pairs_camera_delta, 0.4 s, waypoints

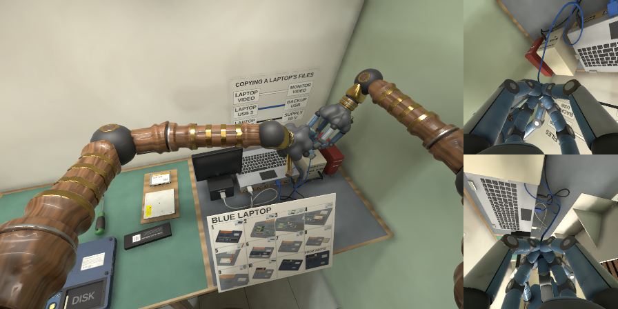R 310 -37 845, -52 73 44, -23 38 -90, 6, tips 0 -12 175, 9 0 174, 3 13 177, -13 -3 177. L 283 -34 824, 62 7 78, -59 70 40, 11, tips 0 15 177, 12 2 174, 1 -15 178, -13 0 176. Base. Camera 863, 0 -68 -73

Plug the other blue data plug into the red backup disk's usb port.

R: position x=+1 y=+0 z=+0 rotation rx=-0.2 ry=+0.8 rz=+0.2 grip=-6 thumb thumb_x=+0 thumb_y=+4 thumb_z=-2 index index_x=-7 index_y=+0 index_z=-5 middle middle_x=-3 middle_y=-12 middle_z=-7 ring ring_x=+12 ring_y=+3 ring_z=-7 | L: position x=-2 y=-1 z=-1 grip=-11 thumb thumb_x=+0 thumb_y=-8 thumb_z=-5 index index_x=-3 index_y=+0 index_z=-1 middle middle_x=-3 middle_y=+15 middle_z=-9 ring ring_x=+11 ring_y=-1 ring_z=-7 | base forward=+0 left=+0 turn_left=+0.0
